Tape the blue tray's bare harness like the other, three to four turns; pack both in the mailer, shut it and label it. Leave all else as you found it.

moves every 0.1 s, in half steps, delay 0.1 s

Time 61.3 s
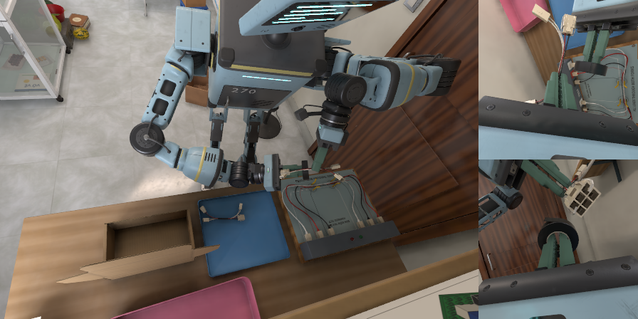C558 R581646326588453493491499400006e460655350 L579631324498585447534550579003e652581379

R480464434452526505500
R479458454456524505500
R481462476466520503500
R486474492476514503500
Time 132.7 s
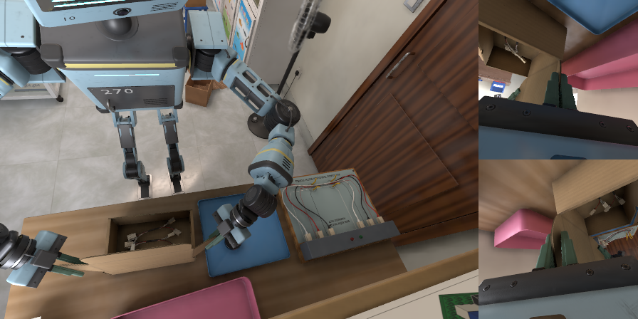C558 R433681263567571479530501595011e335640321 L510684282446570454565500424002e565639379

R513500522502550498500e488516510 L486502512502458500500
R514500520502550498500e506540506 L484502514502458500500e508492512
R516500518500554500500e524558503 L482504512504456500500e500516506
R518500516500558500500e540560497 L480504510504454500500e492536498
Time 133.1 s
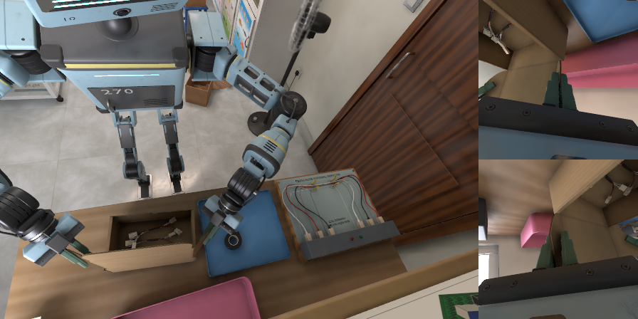C558 R436681267555571455563500578011e335647323 L508684284464570439586499449002e568637383

R520500514500562500500 L478504509504452500500e484544488
R522502511502570500500 L474506507504444500500
R526500509502576500500 L474506505504440500500
R528502507500574500500 L474506501502440500500
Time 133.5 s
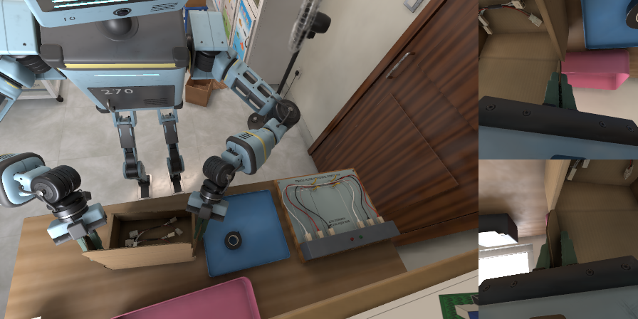C558 R440680270527571435592499538011e350656319 L503683286491570429599500487002e563645378

R526502505500566500500 L478506499502446502500
R522504505500556500500 L478506499500456502500
R520506506496544498500e576508494 L480508500496466500500
R516508508490528496500 L484510502490478500500
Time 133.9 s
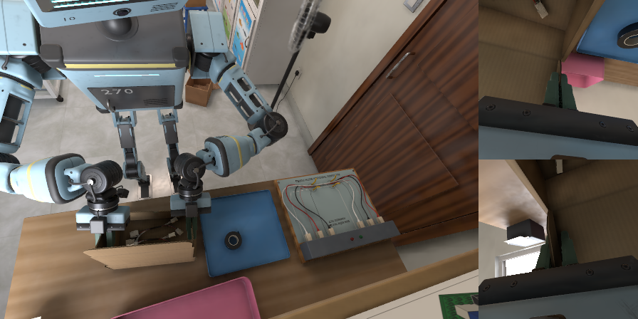C558 R444681271498568427600499496012e370659317 L499683286517568428597500523002e553651369

R510514512482514494500 L486514506484492496500e488518496
R504520516474506493500 L488520510476500495500e498522510
R502524520470500493500 L488524512470502491500
R502526518468498493500 L490526512468504489500
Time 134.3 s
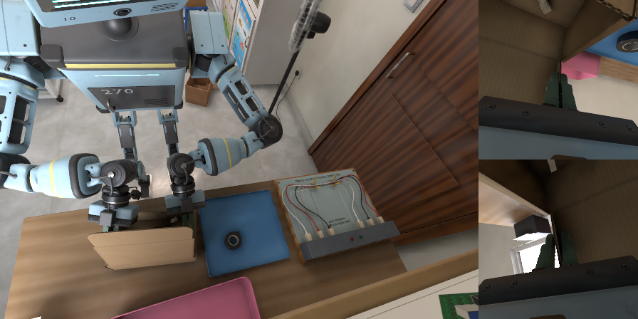C558 R445683274495553415599492489012e370663319 L498686288524551418596503529002e552656371

R502526516470498493500 L490524510472504489500
R502522512474498493500 L492522506476504489500
R502518508480496494500e492514508 L492520504482502490500
R502514506486498496500e496506504 L494516502490502492500
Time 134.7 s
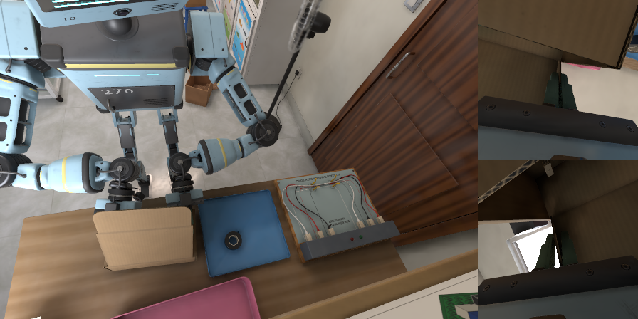C558 R444686277498534406599485492012e368668322 L498689290525532408596504528002e551663375

L494510500496502492500
R504508502498498500500
hold
L496506498
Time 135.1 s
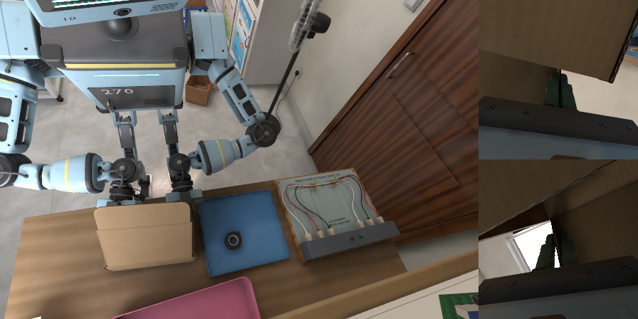C558 R444687277499530405598483493012e368669322 L497690290525528407596504527002e551664375

R504504500
R504502506502500502506
R504498520
R503488542
R502478566
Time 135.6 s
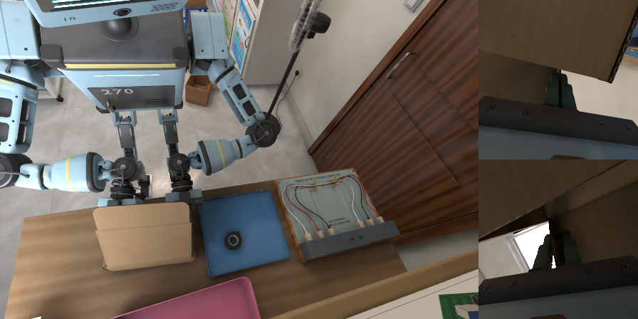C558 R444687280498530405598483493018e368669322 L497690290524528407596504526002e551664375

R500470580504494506500e512500500
R494462574508486514500e500486490
R485454554513474524500e480468482
R479450524517464534500e452450479
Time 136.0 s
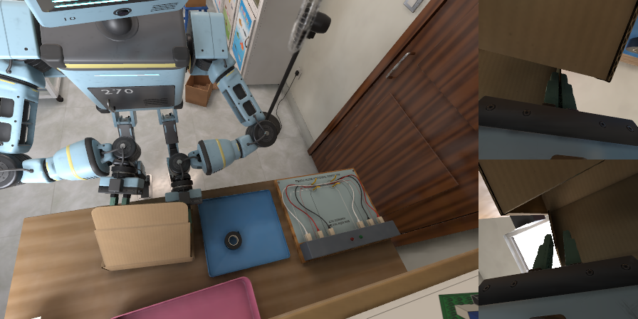C558 R444679295505534406599489501018e367667321 L496690291523528407597504525002e551664375

R474446505519456540540e435432477
R478442499521454542540
R484436496521452542540
R494428494519452542529
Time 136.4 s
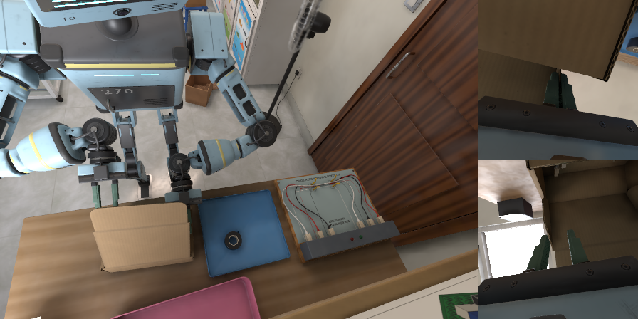C558 R439667297522551417593515533045e354651316 L496690290523528407597504525002e551664375

R502422490519454542500
R512416488521454540500e496406482
R516414486521454540500
R518414486521454540500
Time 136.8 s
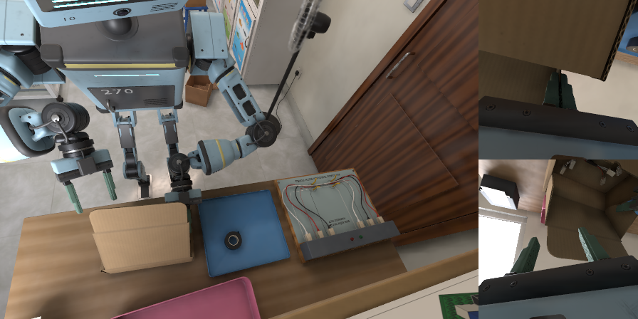C558 R440649295530570435568532566066e352632313 L496690290524528407597503525002e551664375

R524420481521452540500
R533436473521452540500
R543460461519452540500
R555484449519454538500
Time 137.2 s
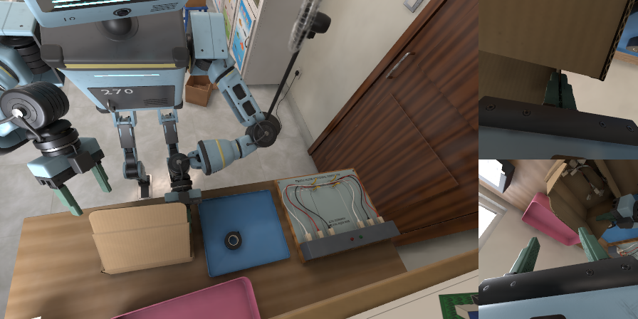C558 R446633290526587458530534589066e364618310 L496690290524528407597503526002e551664375

R559502443517458536500
R557508443515464532500
R553512447513468528500
R551520455511472524500
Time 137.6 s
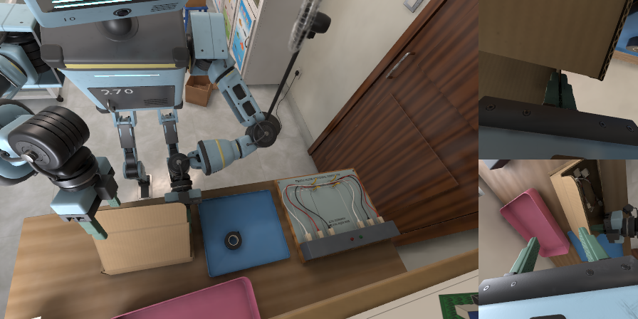C558 R459633279513596477494524597066e386611311 L496690290524528407597503526002e551664375

R551536467506478520500
R548546479504484512500
R538548491
R524538499
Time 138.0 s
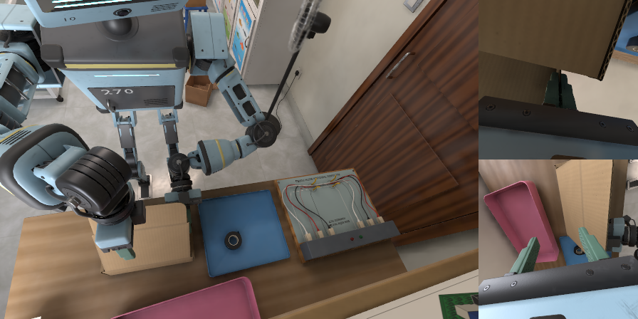C558 R469640273505599484476517596066e402612315 L496690290524528407597503526002e551664375

R510520502
R502506500498500502500
hold
R500500500500500500500
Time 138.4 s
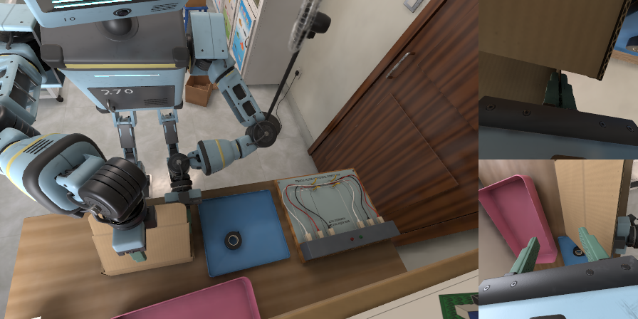C558 R471644274504598483476517596066e403613315 L496690290524528407597503526002e551664375

R496504510
R491514534500504500500
R485522550e458518487
R487522546
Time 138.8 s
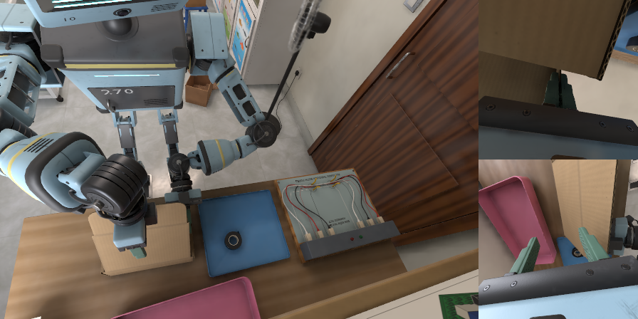C558 R470646279504598483478518596066e397615313 L496690290524528407597503526002e551664375

R491522536502502500500
R495528530
R495536528500500500500
R495544526
